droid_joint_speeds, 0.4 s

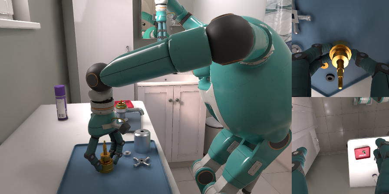R joints -60 105 124 125 -53 111 142, 275 -343 329, 0 0 -100, 0 100 0, 126, tips 0 -75 146, 12 74 147, -12 74 147. L joints 96 81 -85 92 -84 71 80, 531 368 32, 0 -1 -100, 67 74 -1, 32, tips 0 26 145, 12 -23 146, -12 -23 146. Torso joints 402. Base. Camera 469 931 374, -8 -96 -28, -100 9 0

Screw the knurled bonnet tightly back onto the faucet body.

[0.00, 0.00, 0.00, 0.00, 0.00, 0.00, 0.00, 0.00, 0.000, 0.000, 0.000, 0.000, 0.000, 0.000, 0.000, 0.000, 0.000, 0.10, 0.01, 0.04, 0.10, 0.02, 0.13, 0.31, 0.87, 0.000, -0.009, -0.006, 0.000, 0.012, -0.004, 0.000, 0.008, -0.004, 0.000, 0.000, 0.000, 0.000]
